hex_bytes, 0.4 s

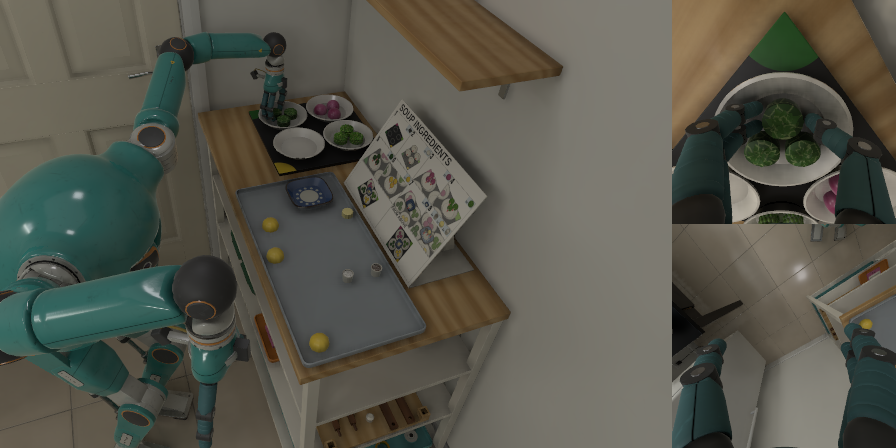R -114 727 399, 0 100 0, 15 0 99, 126, tips 0 -75 146, 12 74 147, -12 74 147. L -132 999 1557, 0 100 1, 43 -1 90, 46, tips 0 32 145, 12 -31 146, -12 -32 147. Base. Camera 1039, 5 69 72, 100 -7 0

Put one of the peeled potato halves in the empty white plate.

80080080080080080000080080080080080080080080080078C76B5F08017FD94E9F1800800800800800800800800800800800800
